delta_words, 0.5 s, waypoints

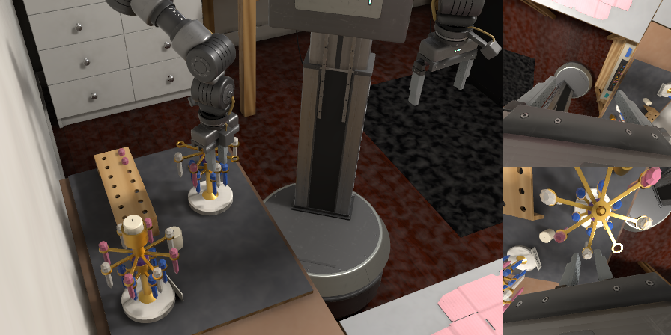R -84 904 1018, 0 100 0, 65 0 76, 27. L 381 673 981, 0 100 0, -88 0 -47, 110. Base. Camera 1116, 0 67 74, 100 0 0

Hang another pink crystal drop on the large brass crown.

R left 59 up 37 away 33 cw 2 open 3 L right 0 B500500500
